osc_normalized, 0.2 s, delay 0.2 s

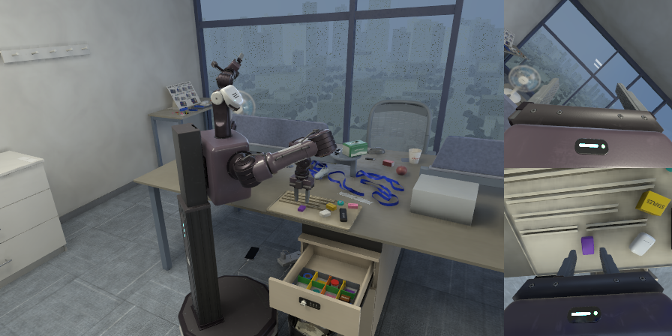R 412 -56 372, 0 0 -100, 59 -81 0, 44. L 295 442 998, 56 77 30, 46 -60 65, 110. Base. Camera -390 -1376 1179, 35 86 -38, 92 -40 -5

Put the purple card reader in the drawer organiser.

[-0.001, -0.002, -0.097, -0.002, 0.003, 0.000, 0.35, 0.002, -0.001, 0.000, 0.000, 0.000, 0.000, -1.00, 0.000, 0.000, 0.000]
